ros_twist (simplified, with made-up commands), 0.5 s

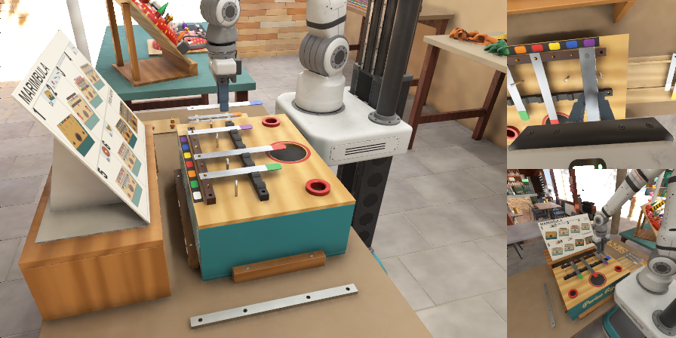R 390 115 240, 0 -1 -100, -5 -100 1, 23. Base. Camera 593 983 609, -27 -80 -53, -95 31 1

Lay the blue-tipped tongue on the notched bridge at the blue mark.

twist: {linear: {x: 0.010, y: 0.053, z: -0.095}, angular: {x: 0.00, y: 0.00, z: 0.00}}
gripper: {position: 0.000}
cmd_vel: {linear: {x: 0.000, y: 0.000}, angular: {z: 0.000}}
